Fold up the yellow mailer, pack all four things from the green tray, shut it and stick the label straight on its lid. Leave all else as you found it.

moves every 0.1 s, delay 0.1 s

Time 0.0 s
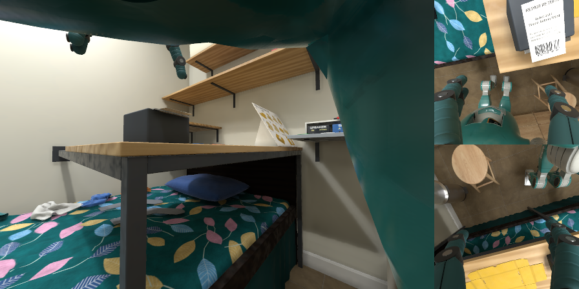C498 R560451332500600500419500442126t500425646i512574647m488574647e607428287 L471467314500600499581500558126t500575645i512426647m488426647e421430263 E465498

hold
R500498500 L500498500
R500494499e501494499 L500493499e500498502
R501488499e501487498 L501488499e500494502
R501483499e501481497 L501483499e502489501
R500479500e499478497 L500478500e503486500
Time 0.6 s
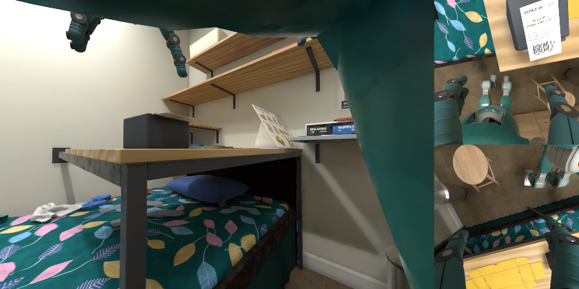C498 R560450332500600501419500442126t500425646i512574647m488574647e608428287 L471466314500600500582500558126t500575645i512426647m488426647e421431263 E465498

R500474500e497475496 L500474500e505483500
R500477500e498477496 L500477500501500501500e504483499
R500480500501500500500e500479496 L500480500e503484499
R500481500e500479497 L500481500500500500500e503484499
R500481500e500479497 L500482500e502483499
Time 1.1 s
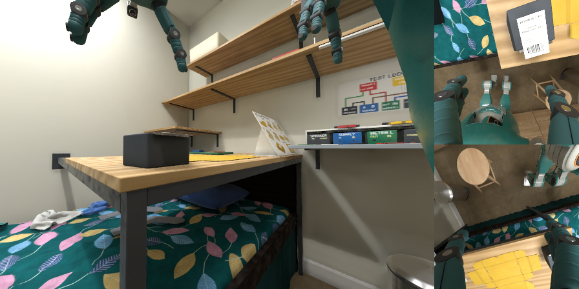C498 R560448331500600501419500442126t500425646i512574647m488574647e607427285 L472464314499600500582500558126t500575645i512426647m488426647e424433263 E465498

R500481500e500479497 L500481500e502482499
R500480500500500501500e500478497 L500479500e503481498
R500479500e499477497 L500479500e503481498
R500479500e499477497 L500479500e503481498
R500479500e499477497 L500479500e503481498
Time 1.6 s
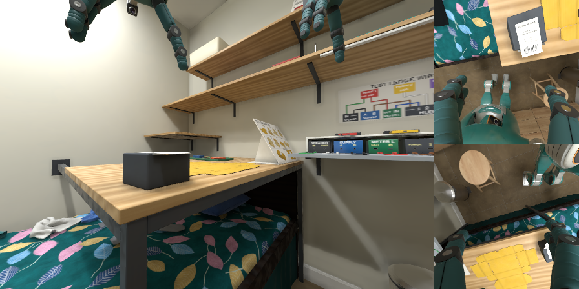C498 R561447331499600501419500442126t500425646i512574647m488574647e607425283 L472463313499600500581501558126t500575645i512426647m488426647e426434261 E465498

R500480500e499477496 L500480500e503481498
R500481500e500477496 L500481500e503481498
R501479499e499475496 L500479500e504480497
R501480500e500475496 L500479500e503480497
R500480500e499474496 L500480500e504480497
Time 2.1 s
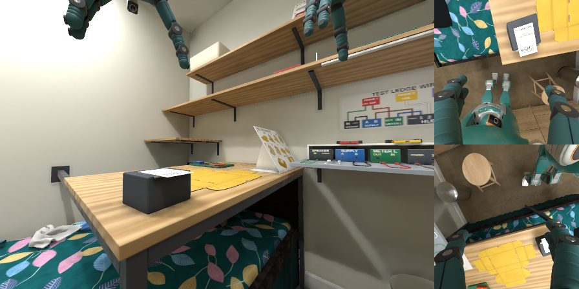C498 R562448329499600501419500442126t500425646i512574647m488574647e607424279 L473463312499600500582500558126t500575645i512426647m488426647e429435259 E465498

R499482501e499474496 L500483500e503482497
R499487501e500475496 L500488501e502484497
R499494501499500499500e501481498 L499494502e501490498
R499499501e499491500 L499500502499500500500
L499502501
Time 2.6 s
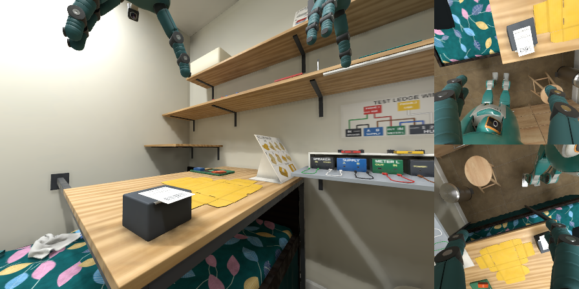C498 R562452328500600500419500442126t500425646i512574647m488574647e608422276 L474468311499600500582501558126t500575645i512426647m488426647e431438256 E465498

hold
hold
hold
E500503
E503521
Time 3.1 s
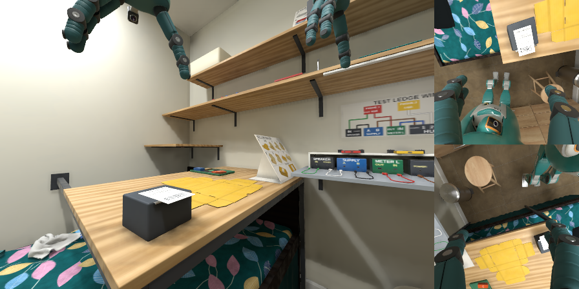C498 R562452329500600500419500442126t500425646i512574647m488574647e608421276 L473468311499600499582501558126t500575645i512426647m488426647e431438257 E465498

E508549
E511573
E512578
E509560
hold
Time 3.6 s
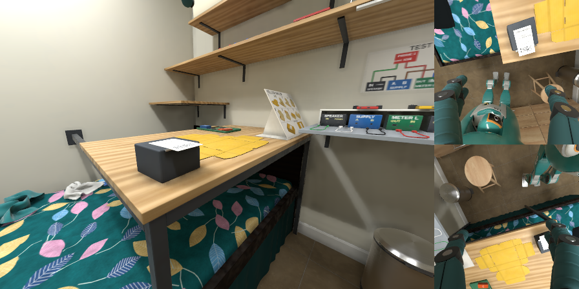C515 R567446324500600500416500446126t500425646i512574647m488574647e610415269 L477462310499600499584501554126t500575645i512426647m488426647e432432258 E467515

hold
hold
hold
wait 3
B502498498
B506493494
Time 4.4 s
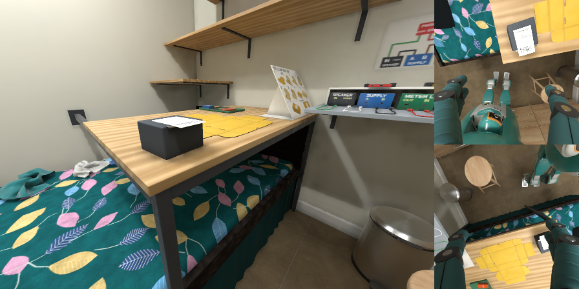C520 R568444323500600501415500447126t500425646i512574647m488574647e610414268 L478461310499600499585501553126t500575645i512426647m488426647e432430258 E468520

B512485488
B519478482
B523473478
R501501503 B526469475
B527467474
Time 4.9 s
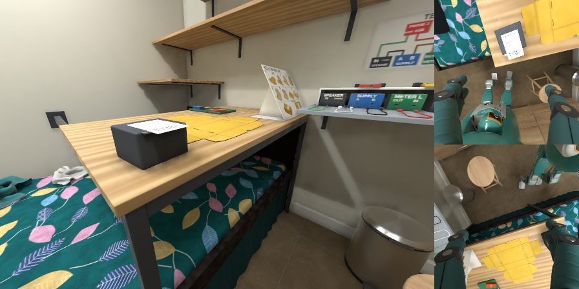C520 R568444323500600501415500447126t500425646i512574647m488574647e610414268 L478461310499600499585501553126t500575645i512426647m488426647e432430258 E468520

B527467473
B526469474
R500500500 B524472477
B520477481
B514483486
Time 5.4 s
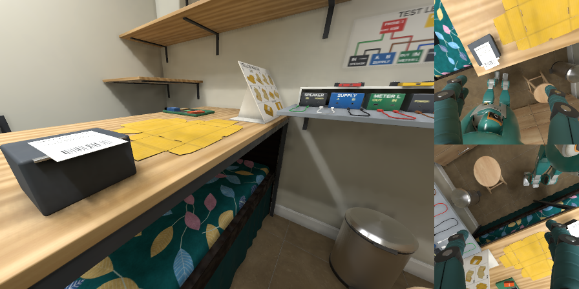C520 R568444323500600500415500447126t500425646i512574647m488574647e610414267 L478461310499600499585501553126t500575645i512426647m488426647e432430258 E468520

B508490491
hold
B500500500
B501499500
L500500500 B502498498
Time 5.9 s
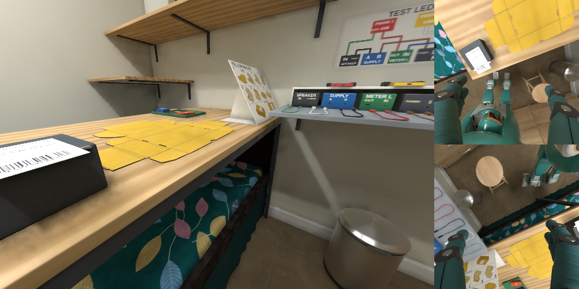C520 R568444323500600500415500447126t500425646i512574647m488574647e610414268 L478460310499600499585501553126t500575645i512426647m488426647e433430258 E468520

B503497497
B503496497
B504495497
B505495496
B505495495
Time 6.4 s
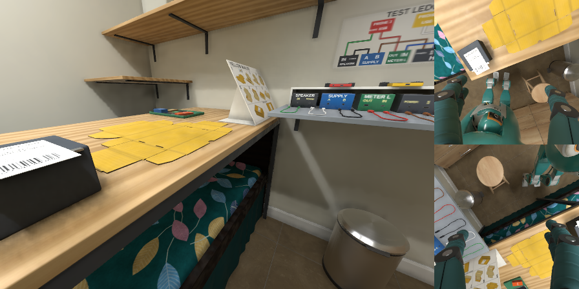C520 R568444323500600501415500447126t500425646i512574647m488574647e610414268 L478460310499600499585501553126t500575645i512426647m488426647e433430258 E468520

B505494495
B505493495
B506493494
B506493494
B507493494
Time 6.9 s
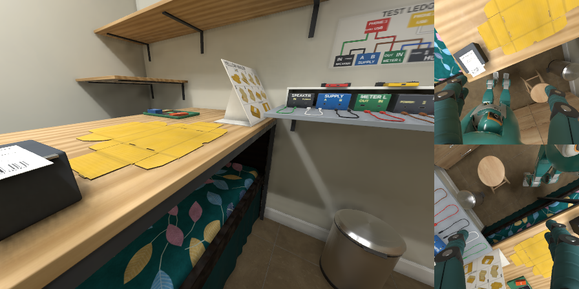C520 R568444323500600501415500447126t500425646i512574647m488574647e610414268 L478460310499600499585501553126t500575645i512426647m488426647e432430258 E468520

B507492494
B507492493
B507492493
B507492493
B506492494
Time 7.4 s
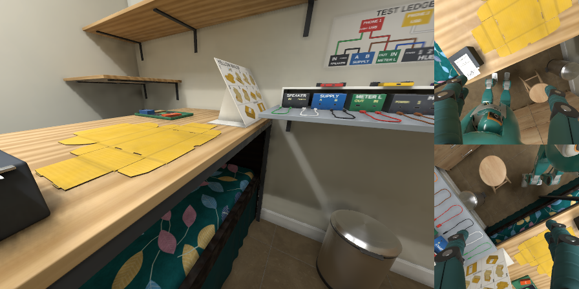C520 R568444323500600501415500447126t500425646i512574647m488574647e610414268 L478460310499600499585501553126t500575645i512426647m488426647e432430258 E468520

B506492494
B506493494
B506493494
B506493494
B506494495
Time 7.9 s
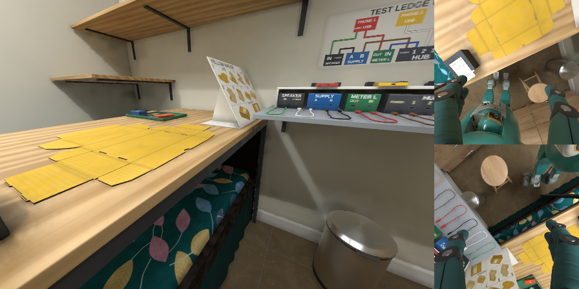C520 R568444323500600501415500447126t500425646i512574647m488574647e610414268 L478460310499600499585501553126t500575645i512426647m488426647e433430258 E468520

B505495496
B504495496
B504495496
B504496496
B503497497
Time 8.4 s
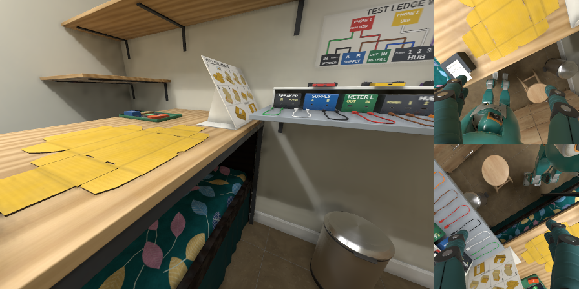C520 R568444323500600501415500447126t500425646i512574647m488574647e610414268 L478460310499600499585501553126t500575645i512426647m488426647e433430258 E468520

B502498498
B501498499
hold
hold
hold
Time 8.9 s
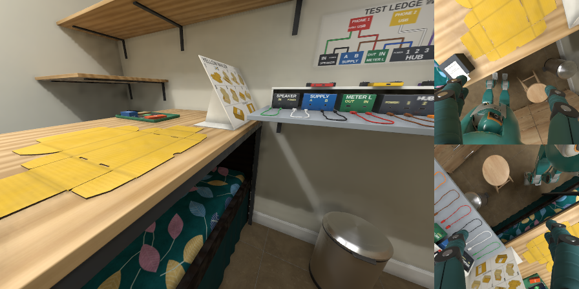C520 R568444323500600501415500447126t500425646i512574647m488574647e610414268 L478460310499600499585501553126t500575645i512426647m488426647e432430258 E468520

B501500499
B501499499
hold
B501499499
B502498498
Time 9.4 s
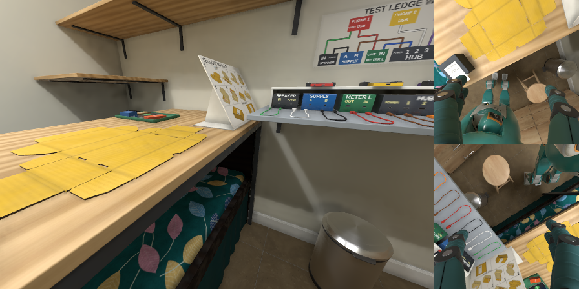C520 R568444323500600501415500447126t500425646i512574647m488574647e610414268 L478461310499600499585501553126t500575645i512426647m488426647e433430258 E468520

B502498498
B502498499
B502498499
B502497498
B502497497
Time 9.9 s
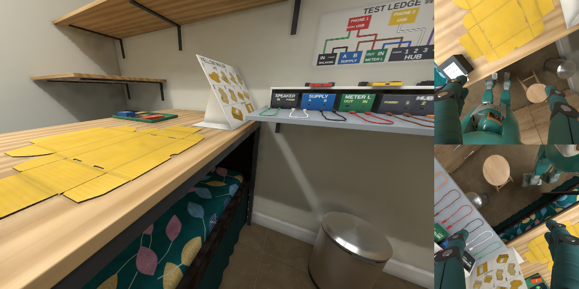C520 R568444323500600501415500447126t500425646i512574647m488574647e610414268 L478460310499600499585501553126t500575645i512426647m488426647e432430258 E468520

B503497497
B503497498
B503497498
B503497497
B503496497
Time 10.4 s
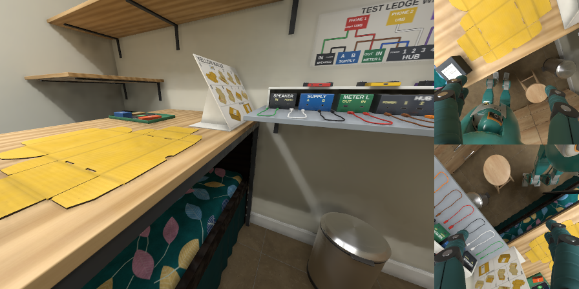C520 R568444323500600501415500447126t500425646i512574647m488574647e610414268 L478461310499600499585501553126t500575645i512426647m488426647e433430258 E468520

B503496497
B503496497
B503496496
B499501501
hold
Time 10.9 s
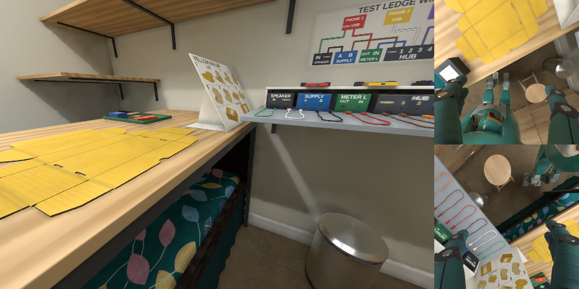C520 R568444323500600501415500447126t500425646i512574647m488574647e610414268 L478460310499600499585501553126t500575645i512426647m488426647e433430258 E468520

hold
hold
hold
hold
hold
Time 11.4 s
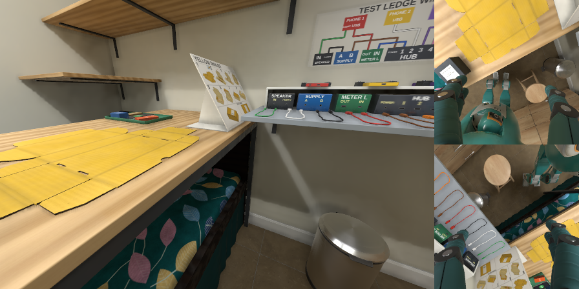C520 R568444323500600501415500447126t500425646i512574647m488574647e610414268 L478460310499600499585501553126t500575645i512426647m488426647e432430258 E468520

hold
hold
hold
hold
hold
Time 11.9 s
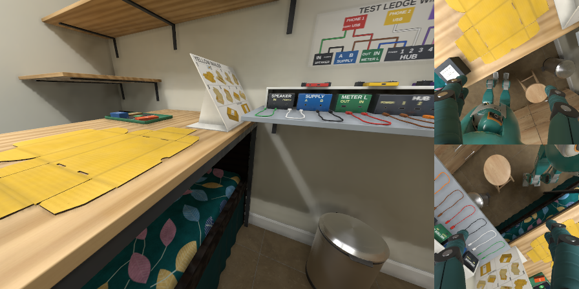C520 R568444323500600501415500447126t500425646i512574647m488574647e610414268 L478460310499600499585501553126t500575645i512426647m488426647e433430258 E468520

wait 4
B499502501
B497503503
B496504504
B497503503
B501499499 E504501
